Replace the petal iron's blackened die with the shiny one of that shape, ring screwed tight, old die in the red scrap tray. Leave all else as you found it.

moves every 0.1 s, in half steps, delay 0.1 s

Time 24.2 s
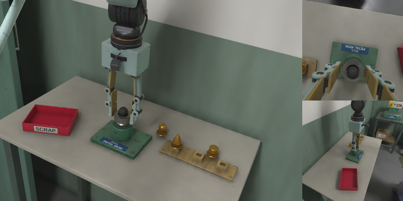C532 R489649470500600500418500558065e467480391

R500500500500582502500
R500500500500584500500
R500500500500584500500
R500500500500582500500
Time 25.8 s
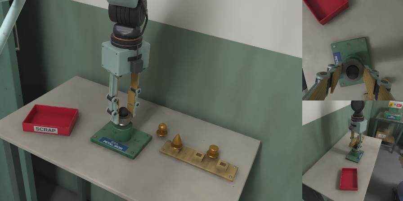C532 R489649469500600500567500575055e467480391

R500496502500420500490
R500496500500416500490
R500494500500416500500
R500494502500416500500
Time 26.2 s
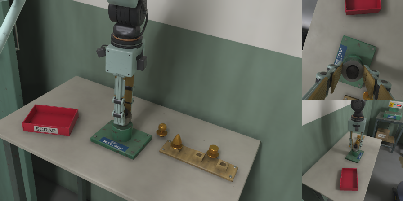C532 R489649470500600500512500599055e467480391

R500492502500416500500
R500492502500416500500
R500492500500416500500
R500492500500418500500
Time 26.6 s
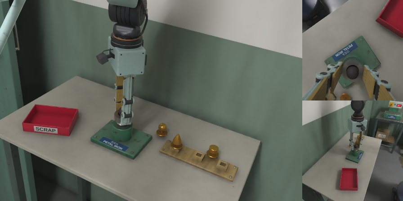C532 R489649470500600500451500587055e467480390

R500492500500418500500
R500492500500416500500
R500492500500418500500
R500492500500418500500
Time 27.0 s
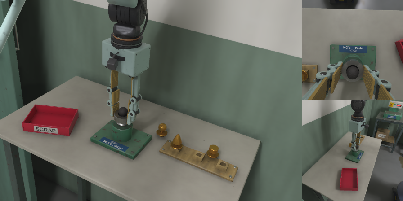C532 R489649470500600500409500542055e467479390

R500492500500418500500
R500492500500416500500
R502492500500416500500
R502492500500416500500
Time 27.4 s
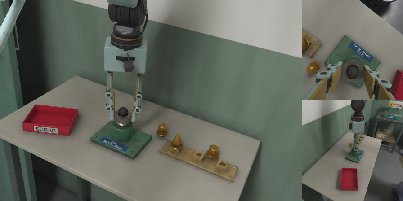C532 R489649470500600500402500481055e467479390

R500492500500418500500
R500492500500418500500
R500492500500418500500
R502492500500418500500
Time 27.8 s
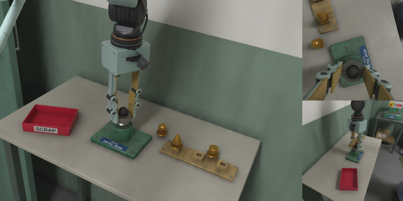C532 R489649470500600500431500427055e467479390

R502492500500416500500
R502492500500416500500
R500492500500418500500
R500492500500418500500
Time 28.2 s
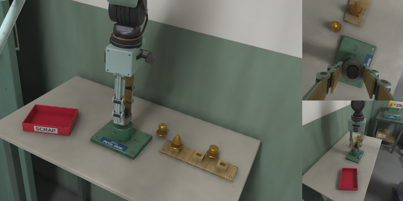C532 R489649470500600500487500401055e467479390

R502492500500416500500
R502492500500416500500
R502492502500416500500
R502492502500418500500
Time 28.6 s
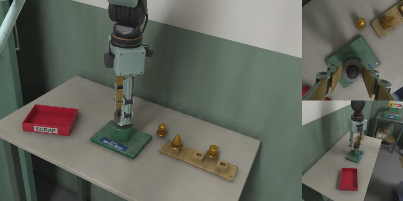C532 R489649469500600500548500412055e467479390

R502492502500418500500
R500496500500424500500
R498502498500452500500
R500500498500482500500
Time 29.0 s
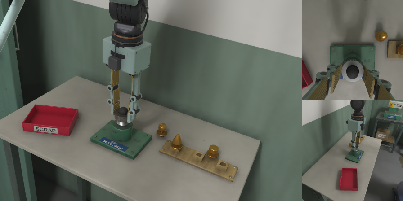C532 R489648470500600500585500448055e467479390

hold
hold
R500472500
R500446498500502500500
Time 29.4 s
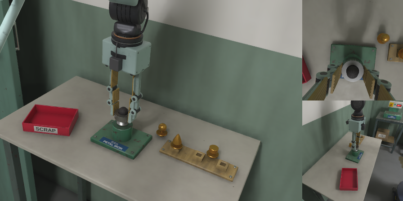C532 R489646470500600500586500449055e467478389

R497430492500504500500
R494442483500510500500
R483456450498518500500
R474472422498526500500
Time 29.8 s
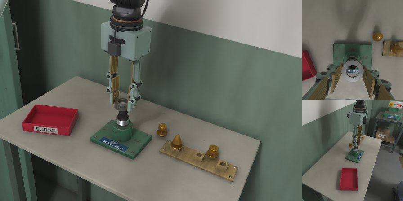C532 R488634465500600501582500442055e464469381

R471490413498526500500
R473506418498524500500
R477528432496524502500
R480546444496524502500
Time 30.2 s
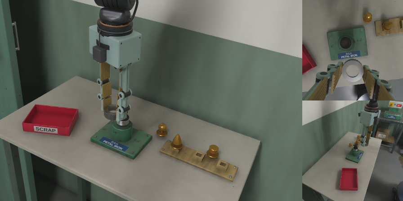C532 R482635447501600502569501428055e461460372

R486570459496524502500
R491588469496526500500
R494602481498530500500
R497604488500528500500
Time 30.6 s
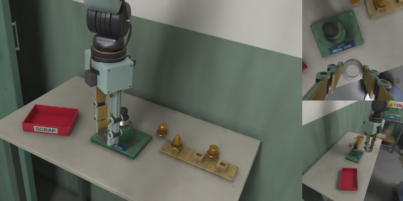C532 R479656440500600499550500414055e463468380

R497596494500518500500
R500578498
R500554500
R500530500
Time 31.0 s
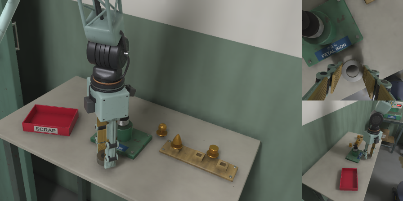C532 R479671440500600499546499411055e466480391

R500510500
hold
hold
R500504500500500500513
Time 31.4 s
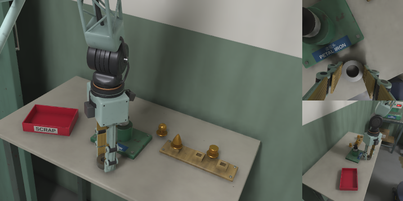C532 R479672440500600500546500411055e467480391

hold
hold
R500502498
hold
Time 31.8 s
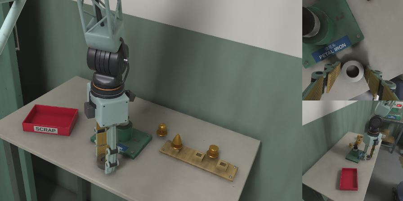C532 R479672440500600500546500411068e467481392

hold
R500486500
R500462500
R500432502500500500484
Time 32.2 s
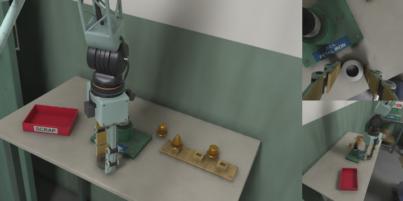C532 R479669439500600500546500411068e466478389

R500408502
R501398506500500500500
R503398512
R509410523
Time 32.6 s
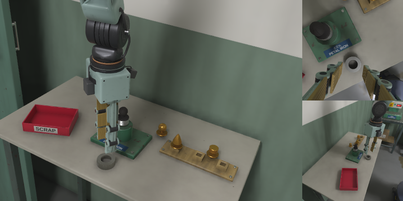C532 R480648441500600501546501411052e463465377

R512424533
R515440545
R518460554
R523478568
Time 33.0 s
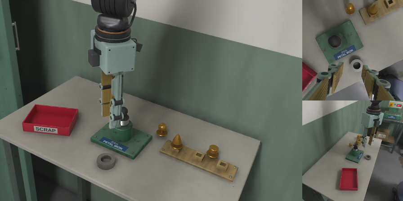C532 R483634450500600500546500411052e462462373

R527496584
R529512585500502500500
R526526576
R518538552
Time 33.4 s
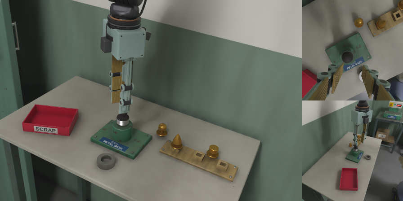C532 R488635466499600498545499411052e465472383

R509552525
R503556508
R500546500
R500528500
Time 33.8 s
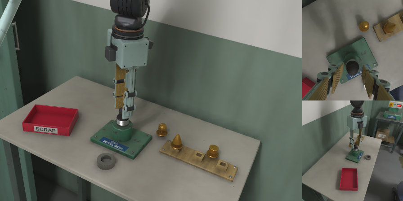C532 R489646470499600499545499411052e467478389

hold
hold
hold
R500500500500500500460
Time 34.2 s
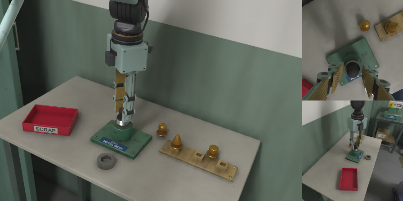C532 R489647470500600500545500411052e467479390

R500500500500500500460
R500500500500500500460
R500500500500500500460
R500500500500500500468
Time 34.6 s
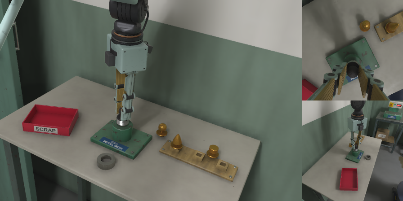C532 R489647470500600500545500411028e467479390

hold
R500490500
R500470500
R488456503
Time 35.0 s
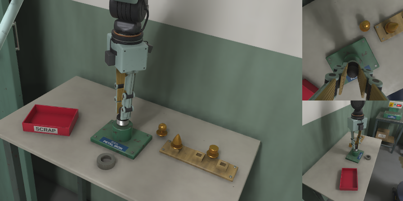C532 R489644470500600500545500411028e467477388

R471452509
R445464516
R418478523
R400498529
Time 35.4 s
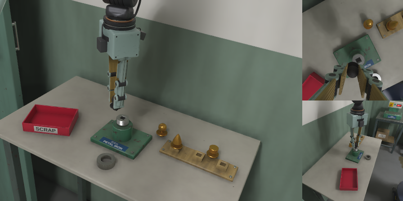C532 R478636473500600500545500411028e459473387

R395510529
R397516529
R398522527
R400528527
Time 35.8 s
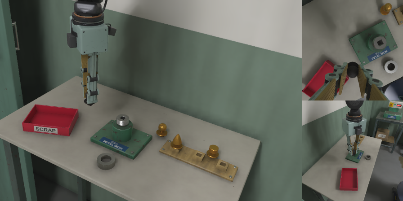C532 R456640479501600499545499411027e446477392

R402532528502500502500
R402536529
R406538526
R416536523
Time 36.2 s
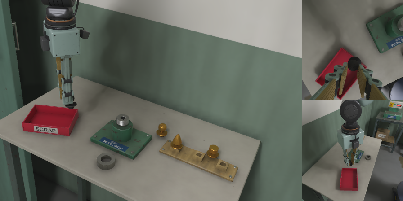C532 R435648485501600499545499411027e434483398

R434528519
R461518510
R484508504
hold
